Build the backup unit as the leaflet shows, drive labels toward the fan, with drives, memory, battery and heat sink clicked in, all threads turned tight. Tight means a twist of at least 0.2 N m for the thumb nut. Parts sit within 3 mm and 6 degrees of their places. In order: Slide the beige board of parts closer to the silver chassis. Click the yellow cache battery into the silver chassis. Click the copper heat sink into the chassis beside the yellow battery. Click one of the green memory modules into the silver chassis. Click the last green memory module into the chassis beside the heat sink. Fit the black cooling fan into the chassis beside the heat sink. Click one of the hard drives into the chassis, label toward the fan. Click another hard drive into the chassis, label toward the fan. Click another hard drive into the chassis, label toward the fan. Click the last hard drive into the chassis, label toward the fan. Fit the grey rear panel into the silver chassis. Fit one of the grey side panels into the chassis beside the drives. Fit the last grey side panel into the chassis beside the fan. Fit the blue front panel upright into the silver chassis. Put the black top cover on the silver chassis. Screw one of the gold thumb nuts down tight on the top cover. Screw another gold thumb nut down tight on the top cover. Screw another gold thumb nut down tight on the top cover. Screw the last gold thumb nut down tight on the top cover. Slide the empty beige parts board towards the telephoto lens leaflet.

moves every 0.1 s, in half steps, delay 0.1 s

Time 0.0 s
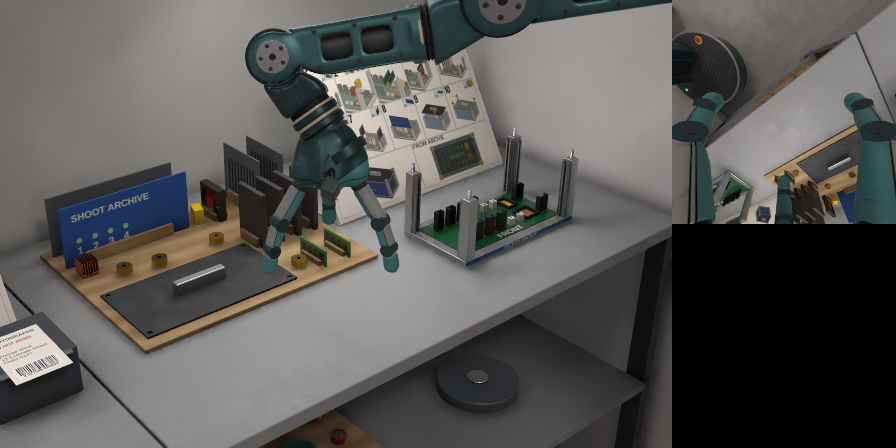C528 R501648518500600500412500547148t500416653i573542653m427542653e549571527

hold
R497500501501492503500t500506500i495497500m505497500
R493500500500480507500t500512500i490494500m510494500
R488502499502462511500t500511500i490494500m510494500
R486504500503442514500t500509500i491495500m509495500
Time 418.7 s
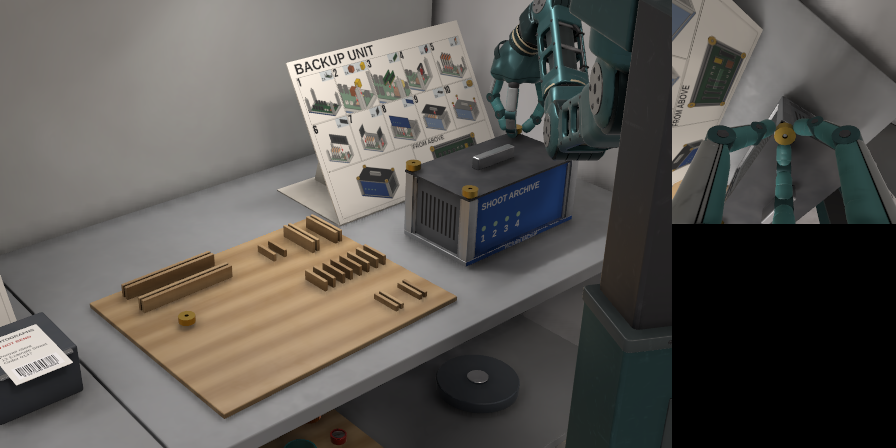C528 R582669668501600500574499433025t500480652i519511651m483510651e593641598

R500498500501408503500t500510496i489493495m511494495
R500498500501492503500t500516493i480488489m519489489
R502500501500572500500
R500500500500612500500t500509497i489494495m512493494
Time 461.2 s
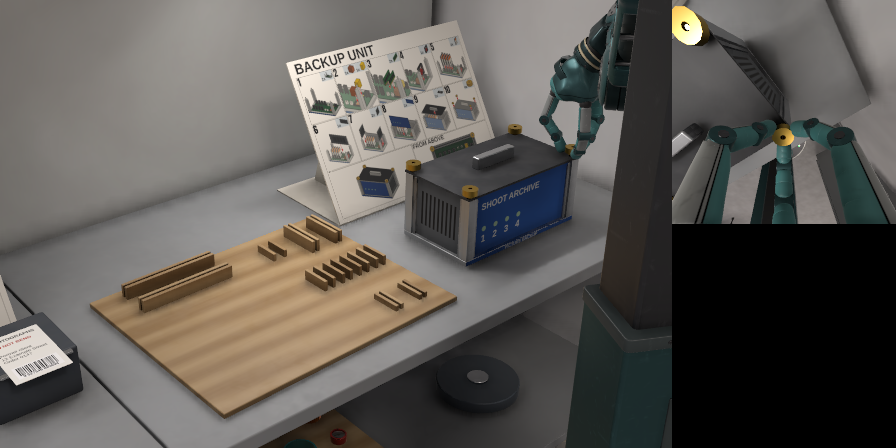C528 R603668643500600499584499446020t500481651i515509651m484509652e604612571

R498500499501618498500t500506497i492495496m509495496
R498498499501618498500t500499500i500500501m501500500
R499498502503590499500i501500500m499500500
R499498502503546499500t500498500i501501500m499501500
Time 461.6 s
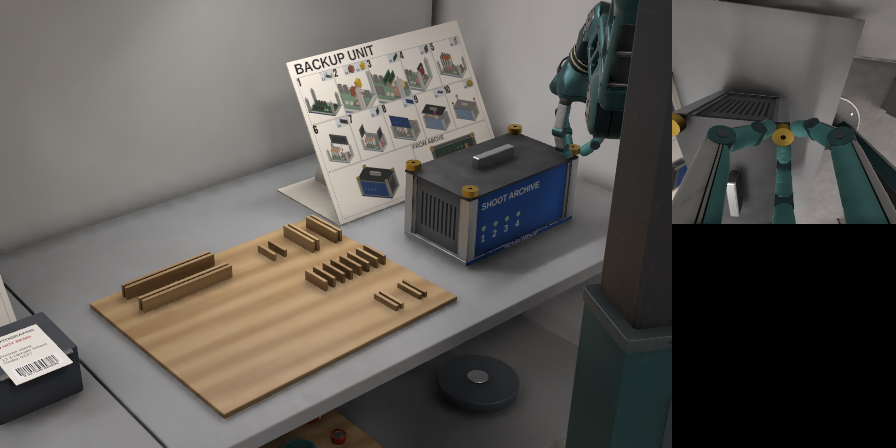C528 R603668643499600499518499402022t500480651i516509652m483510653e598619562

hold
Ri500500499
Rt500501500m500500499
R500502500498470499500t500501500
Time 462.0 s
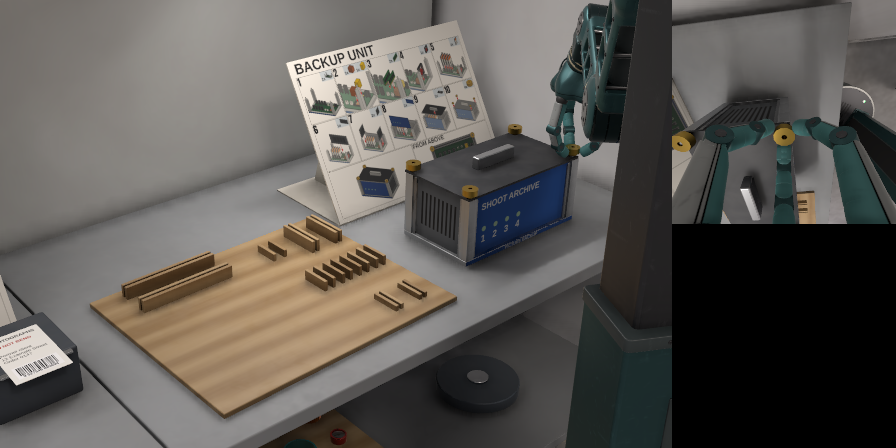C528 R603668643499600500507500400026t500478651i518510652m482510653e597619561

R499502497498426499500
R501500498500394500500
R502500501502382501500
R501500503501380503500
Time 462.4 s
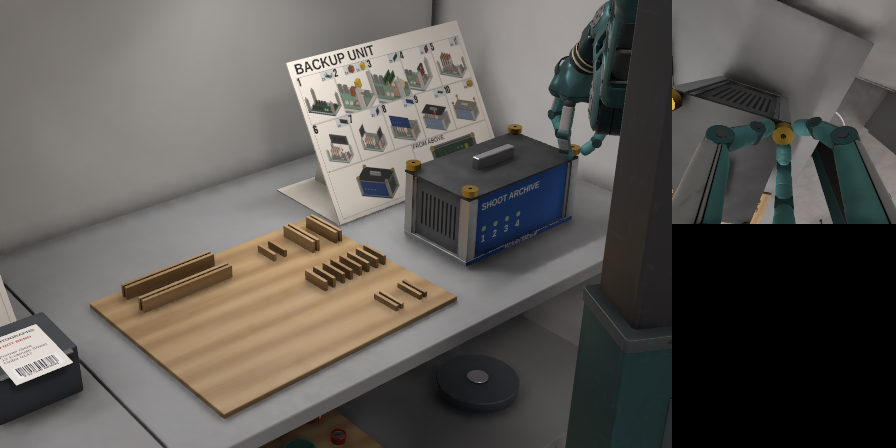C528 R603668643501600500565499424025t500479651i518510651m482510652e601616565

R501500503499380502500t500498501i501501501m499501501
R502498501500380500500t500499501
R500498500500382500500t500506498i492495497m508495497
R499498502499440502500t500513494i483490491m517490491
